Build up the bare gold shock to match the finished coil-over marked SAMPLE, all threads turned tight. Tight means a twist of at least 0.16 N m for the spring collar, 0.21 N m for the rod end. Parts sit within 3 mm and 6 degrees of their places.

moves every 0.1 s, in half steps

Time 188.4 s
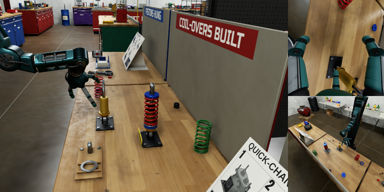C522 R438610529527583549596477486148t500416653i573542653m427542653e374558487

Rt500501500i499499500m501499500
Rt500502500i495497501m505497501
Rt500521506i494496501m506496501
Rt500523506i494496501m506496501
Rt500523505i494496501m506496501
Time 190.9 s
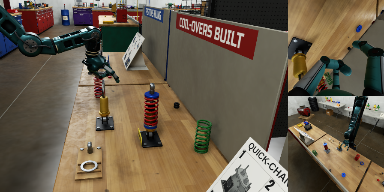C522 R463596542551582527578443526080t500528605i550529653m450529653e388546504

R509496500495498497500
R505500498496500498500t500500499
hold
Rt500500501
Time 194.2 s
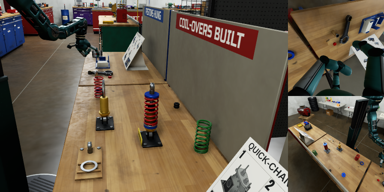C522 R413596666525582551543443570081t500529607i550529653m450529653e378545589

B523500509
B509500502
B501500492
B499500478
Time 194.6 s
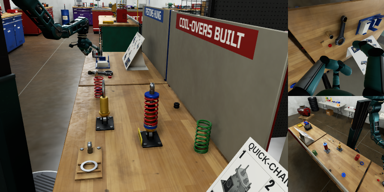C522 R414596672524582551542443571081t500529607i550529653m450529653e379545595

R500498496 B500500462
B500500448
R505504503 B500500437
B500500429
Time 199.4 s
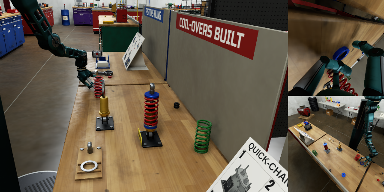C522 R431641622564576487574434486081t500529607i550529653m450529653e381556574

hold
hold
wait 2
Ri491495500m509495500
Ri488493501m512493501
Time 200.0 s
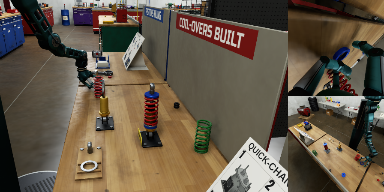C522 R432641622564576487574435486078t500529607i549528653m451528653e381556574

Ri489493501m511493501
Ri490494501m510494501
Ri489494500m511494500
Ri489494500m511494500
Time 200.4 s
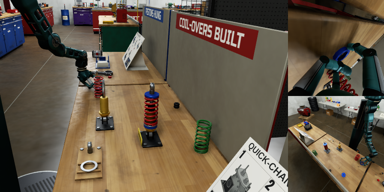C522 R432641622564576487574435486058t500529607i536521654m464521654e381556574

Ri489494499m511494499
Ri488493498m512493498
hold
hold
R499476502498498499500
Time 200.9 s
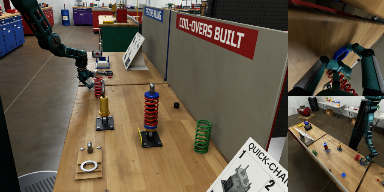C522 R432640622564576487574434486056t500529607i534520655m466520655e381556574

R495444504496498495500
R491408504492494493500
R488386498489492492500
R491374479491490488500
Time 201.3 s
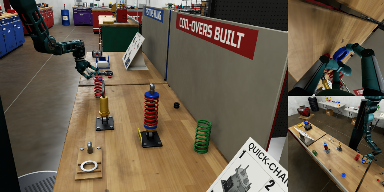C522 R430621622568572487572430493056t500529607i534520655m466520655e377559569

R496376457493488487500
R508392427498490487500
R519408403504492489500
R525428384508494490500
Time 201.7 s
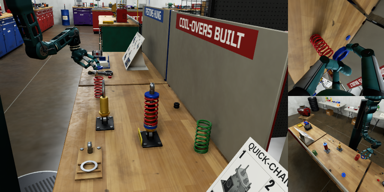C522 R432599607574567493566425497056t500529607i534520655m466520655e372564556

R530440375510496490500
R531452373509498491500
R530460370508498493500
R531464369504498493500
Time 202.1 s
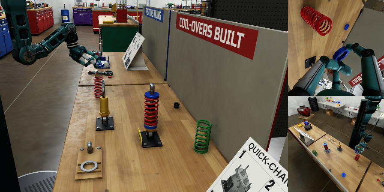C522 R438590581577564500564423493056t500529607i534520655m466520655e364566538

R531468369502500492500
R531470369498500492500
R531472369496502491500
R528474370493502492500
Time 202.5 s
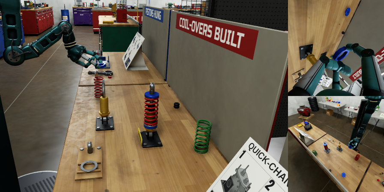C522 R445584554580560501559420494056t500529607i534520655m466520655e354565534

R529476368493502492500
R528480367493502492500
R529480365491502491500
R527486364492500493500
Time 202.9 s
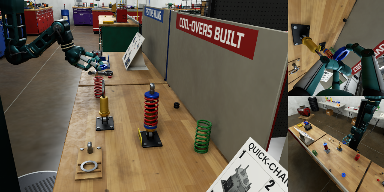C522 R451579527583555498555416498056t500529607i534520655m466520655e355565539

R527496369493500496500
R521526400495500504500
R514554437499500513500
R508574473501502523500
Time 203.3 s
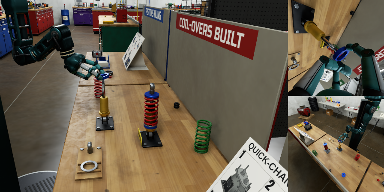C522 R454586509580559499559420499056t500529607i534520655m466520655e365566537

R502576492501502528500
R500560500498500524500
R500542500499500518500
R500524500
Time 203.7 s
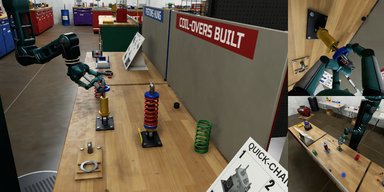C522 R454598509570571498571429499056t500529607i534520655m466520655e369566535

R500512500502502505500
hold
R500500500499500502500
hold
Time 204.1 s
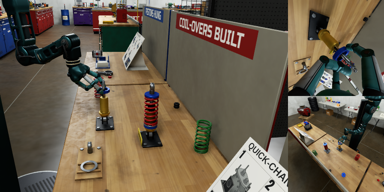C522 R454599509569572498572431499056t500529607i534520655m466520655e370566535

hold
R500512500501500503500
R499526502501500507500
R499534502501500507500
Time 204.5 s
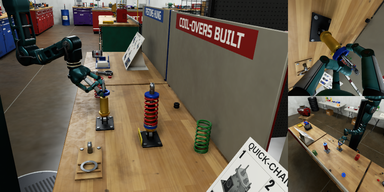C522 R454603509567574498574433499056t500529607i534520655m466520655e370566535

R500536500
R498542499500500496500
R498550499501500489500
R496554500501500487500
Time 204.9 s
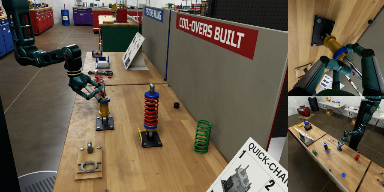C522 R454612509570572499572430498056t500529607i535520655m466520655e368566536

R497554501499500486500
R497546501
R498536499
R498524499
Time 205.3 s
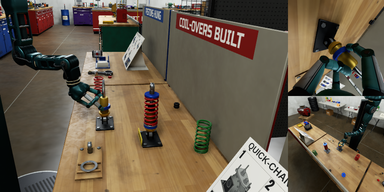C522 R454620509573568499568427499056t500529607i535520655m466520655e364566538

R498514499
hold
hold
hold
Ri509505500m489506500
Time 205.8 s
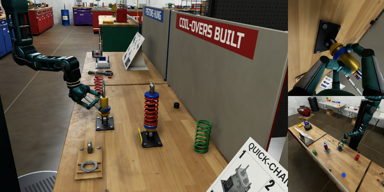C522 R454622509573568499568427499056t500529607i535520655m466520655e364566538

Ri513508500m486508500
Ri515508500m485509500
Ri510506499m491505499
R500500500i501501499m499501499
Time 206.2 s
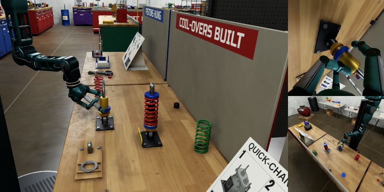C522 R454622509573568498568427499078t500529607i549528655m452528654e364566538

Ri497498498m503498498
hold
hold
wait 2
R505512521499500493500
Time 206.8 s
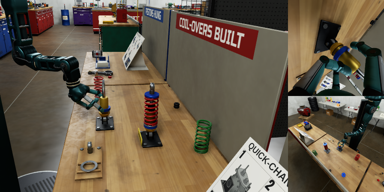C522 R454622509573568499568427499072t500529607i545526653m455526653e364566538

R507524538500500488500
R486522538501500487500
R465510522499500486500
R453508502499500486500m511494500
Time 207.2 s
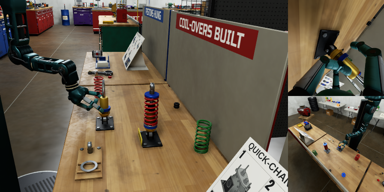C522 R452625514579561498561421499078t500529607i545526653m447530652e357566541

R457504483499498486500m514492500
R473502462
R493500450
R515500451
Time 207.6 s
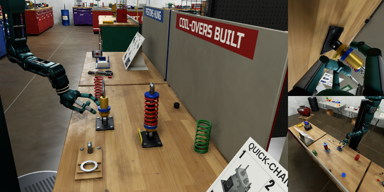C522 R446625508583556498556417500068t500529607i545526653m461523652e354565544

R533500461
R544502483
R550498500i498499500
R549496518i491495500
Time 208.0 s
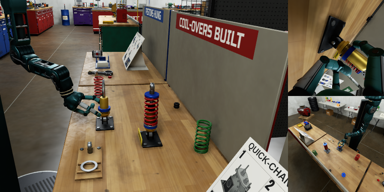C522 R453626505583556499556417500072t500529607i551529652m461522652e361566540

R537496532501504498500i486492500
R511500542i489494499
R486500547i493496499
R469500540
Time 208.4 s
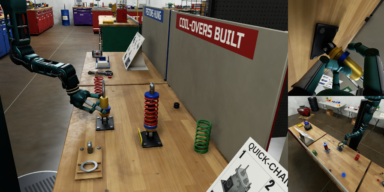C522 R456626512583556497556417499066t500529607i538522652m456525653e359566540

R455500528i499499500
R449498506
R455498487m512493499
R471500466
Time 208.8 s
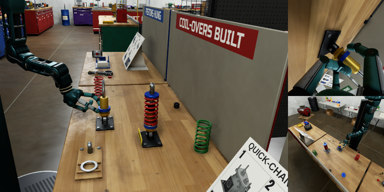C522 R448626513583556498556417499063t500529607i537521652m459524653e352565544

R490500451m503498499
R514502450
R534500459
R545500481
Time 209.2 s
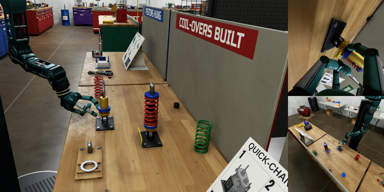C522 R448627505583556499556417499061t500529607i537522652m462522652e358566542

R554494498
R557490513i498499500
R549492523
R520498534
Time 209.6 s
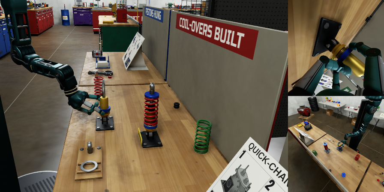C522 R457626508583556498556417500063t500529607i540523652m462522652e362566539

R489502544
R469498540t500500502
R454498530
R450496509
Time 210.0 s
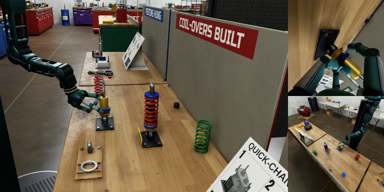C522 R452626513583556497556417498069t500529607i538522651m452528653e355565542

R457496488
R472500464m507496499
R491500450
R515502451m501499500
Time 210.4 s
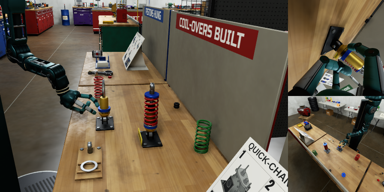C522 R446626508583556498556417499062t500530607i538522651m462522651e354565544

R533500461
R544500483
R554494498t500500499
R557490513i498499500
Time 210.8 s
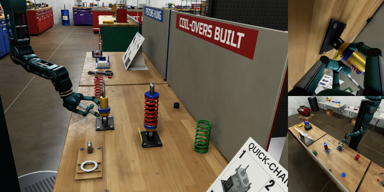C522 R452627506582557500557418501065t500530607i543525651m463522651e360566540

R547492523
R517498535i495497500
R489502544
R468500542t500499503
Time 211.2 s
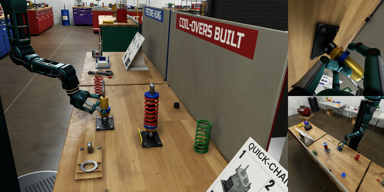C522 R457626511583556498556417499066t500530606i539523651m458524652e359566540

R454498530
R450496509t500500501
R457496488t500500499
R471500466m507496499
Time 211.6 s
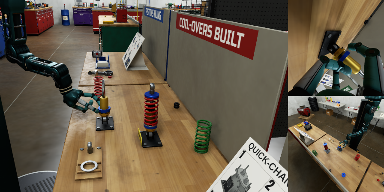C522 R447626513583556498556417499063t500529607i539522651m461523652e352565544

R493500450
R516502450
R533500461
R544500483
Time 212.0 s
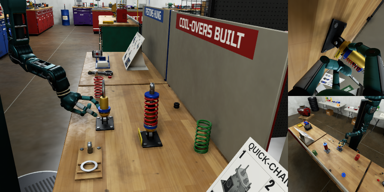C522 R448627505583556500556417499064t500529606i542524651m463521651e358566542

R555496496
R555494512
R541494525
R513498539i494496500
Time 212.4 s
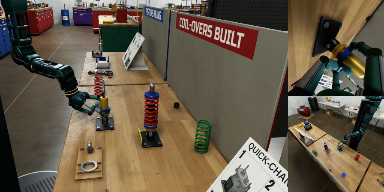C522 R457626508583556498556417500064t500529606i542524652m463521651e362566539

R487500548t500500501i498499500
R469500540t500500502
R455500528
R450496507
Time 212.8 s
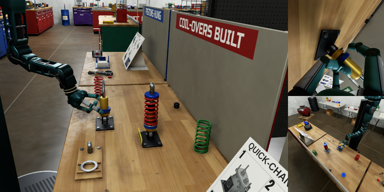C522 R452627513583556497556417498070t500529607i540523652m453527652e355565542

R457496488t500500499
R473500467m508496499
R492502452
R515500449
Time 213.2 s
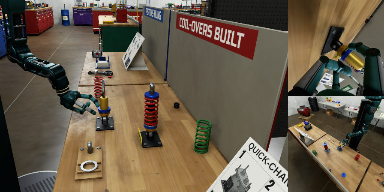C522 R446626508583555498555417499062t500530606i540523652m463521651e354565544

R531500460
R544500483
R554496498
R544494515
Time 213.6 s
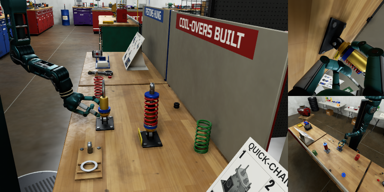C522 R453627505583556500556417500068t500530606i548527652m464521651e361566540

R526496523
R506498519i495497500
R499500511
hold
